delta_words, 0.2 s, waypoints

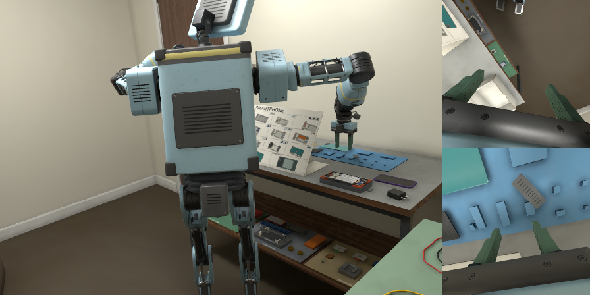R 545 544 1661, 0 100 1, 66 1 -75, 56. L -210 248 1816, 0 100 0, -100 0 4, 110. Base. Camera 613, -2 29 96, 100 9 0

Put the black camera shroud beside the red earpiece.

R left 32 away 52 tipaway 0 L right 0 tipaway 0 B501500500
